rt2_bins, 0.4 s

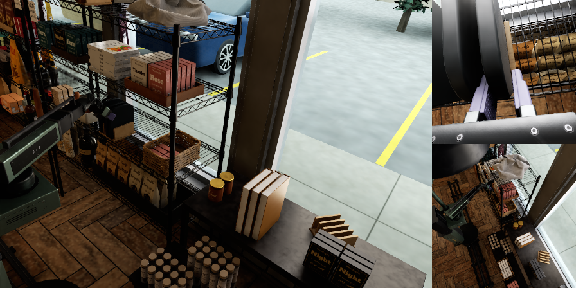R 674 287 160, 70 0 -71, 1 -100 0, 23. Base. Camera -257 -1129 1007, 70 50 -51, 63 -77 10

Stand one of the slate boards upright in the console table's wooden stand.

0 148 130 128 128 128 128 192 128 128 128
